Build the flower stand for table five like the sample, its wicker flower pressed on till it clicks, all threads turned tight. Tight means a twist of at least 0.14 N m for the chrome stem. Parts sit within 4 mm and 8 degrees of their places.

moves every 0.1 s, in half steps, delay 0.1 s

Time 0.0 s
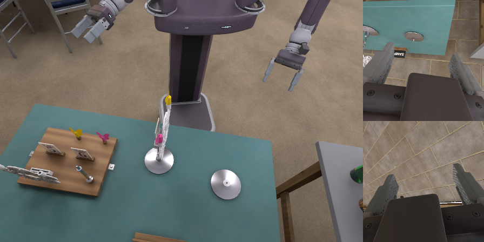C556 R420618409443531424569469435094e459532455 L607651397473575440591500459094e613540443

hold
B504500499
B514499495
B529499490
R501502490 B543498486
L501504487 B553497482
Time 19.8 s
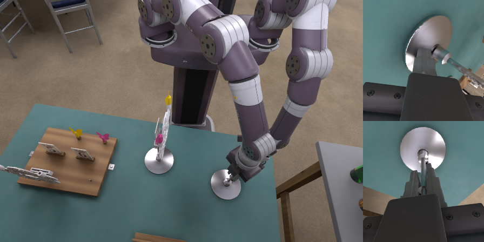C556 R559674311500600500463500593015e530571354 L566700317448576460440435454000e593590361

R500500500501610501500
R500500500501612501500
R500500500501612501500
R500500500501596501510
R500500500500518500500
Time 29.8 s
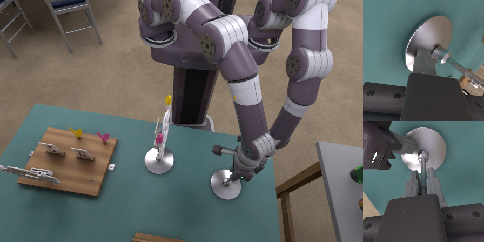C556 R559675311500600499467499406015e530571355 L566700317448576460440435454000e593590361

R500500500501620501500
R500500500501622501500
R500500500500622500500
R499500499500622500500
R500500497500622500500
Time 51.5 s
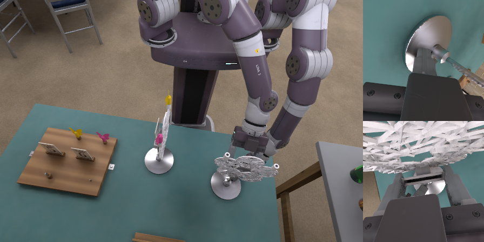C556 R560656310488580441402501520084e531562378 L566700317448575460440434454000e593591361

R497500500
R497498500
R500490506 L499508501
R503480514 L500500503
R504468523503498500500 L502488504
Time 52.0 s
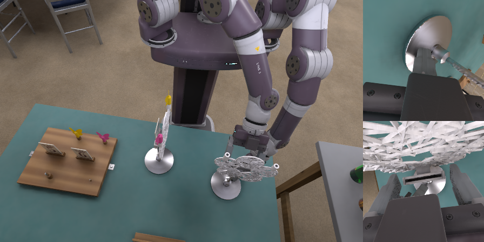C556 R560654311488580441402501520084e530560379 L566700317448576461440435453000e593590361

R501456531503494500500 L504476504500498497500
R487440534504488501500 L506466505499496499500
R470426535507480501494 L507464507500496500500
R450412533508476500500 L513468507500494500500
R433404530507476498492 L520474502500492500510
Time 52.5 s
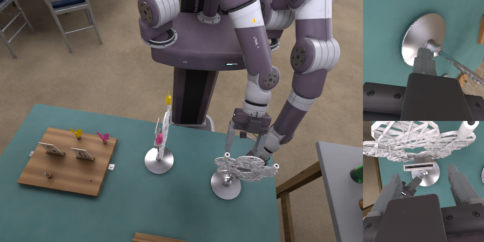C556 R557640318495582444400500509078e524548385 L568693318450576459441435452000e593584363

R419404528503478497500 L530476503500488500507
R413408525499480499497 L540476507501486499500
R407412525496484499500 L554474507500484500506
R402418526494486500500 L562476507500484500532
R395426524493490504500 L567482508500482500500
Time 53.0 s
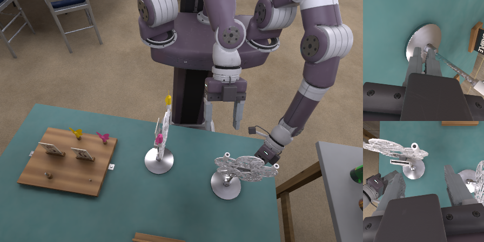C556 R532614326508582443401502489068e497523404 L580686320456576453448435444036e600576367

R388434523492496506500 L571486506500480500526
R380444522492502506500 L572490508500480500500
R375454522492506506500 L574490506501480499525
R371468524492510509500 L572492508500482497500
R368482524492514509500e497484544 L572494505499482499505e537494510
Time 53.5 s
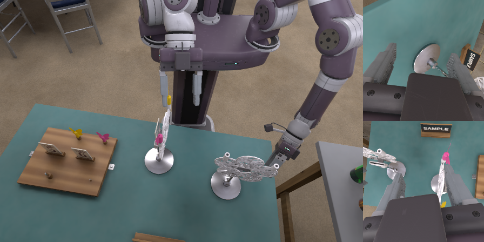C556 R502601332505577437401497489068e487512420 L599683321465576446459436436087e609574372

R366502525497518509500 L569496505500482500500
R369520525503520508500 L567496505501482499500
R372540528510522507500 L558496505501484499500
R378556531514520505500 L548496504500486500500
R386570533517516499500 L538498503500488500500
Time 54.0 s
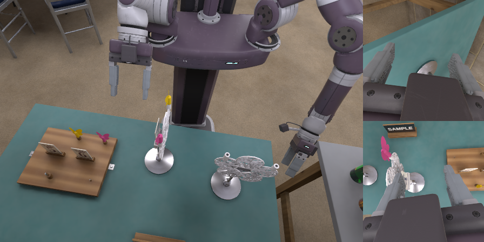C556 R469608338491580440400492504068e488511417 L616683323473576442469435430092e618573375

R394578534518514495500 L530498503
R402584537518514490500 L517496502500496497500
R408590537517512488500
R412592538511508486500 L499498501500498500500
R415594541505508486500
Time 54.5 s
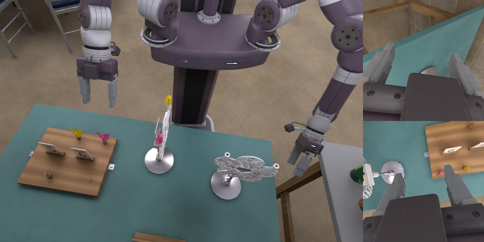C556 R445631347495588453401501512068e470518397 L620682323475577441471436429092e619573376

R418594541501508487500
R419594542495506490500
R419594542490506496500
R419594539487506502500
R421594538486504506500
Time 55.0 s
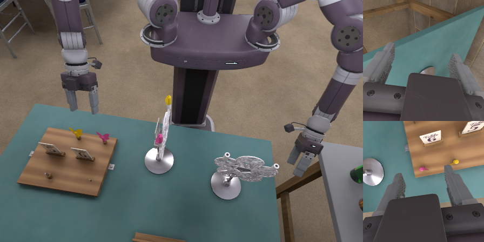C556 R424655357500586448402510517068e442539395 L620682323475577441471436429092e619573376

R425594533483502512500
R434584523486500515500
R449570513491498516500
R470546502493496513500e488558510 Le501500499
R487526496495496509500
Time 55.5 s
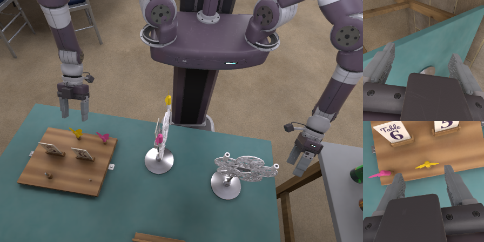C556 R410674361494579440401503514068e429559400 L619682323476577440471436429092e619573376

R496510496
R497502500500500503500
hold
hold
hold
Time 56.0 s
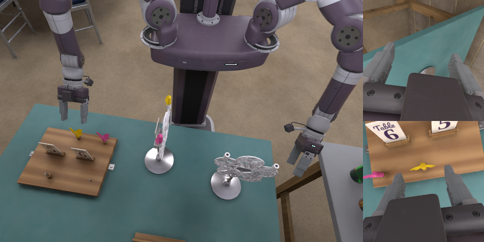C556 R408677360492578438401500513068e429564401 L620682323476577440471436429092e619573376

hold
R503498503
hold
R502498504
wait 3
R503510491
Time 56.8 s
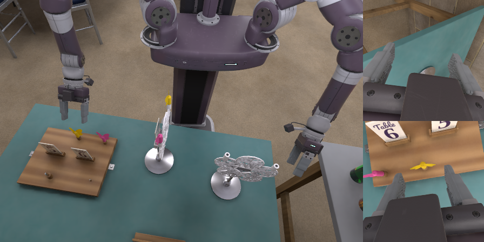C556 R409677361492578438401500513068e429564401 L620682323476577440471436429092e619573376

R501524482497498500500
R499534475
R496534475499500501500
R499526480
R500516489
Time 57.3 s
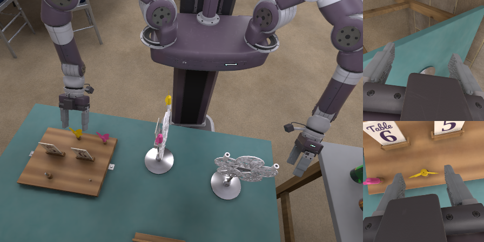C556 R408684355492578437401500512068e427571397 L620682323476577441471436429092e619573376

R501506496
R500500500
hold
R499498501500500500481
hold
R501498501
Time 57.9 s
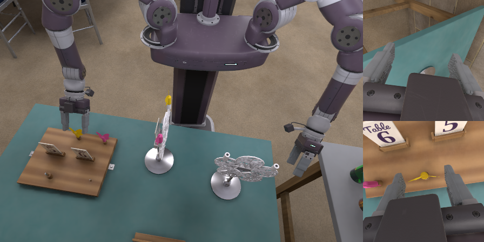C556 R408685354492578437401500512051e427573396 L620682323476577440471436429092e619573376

hold
hold
R500498503500500500497
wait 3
R501484501
R501470501
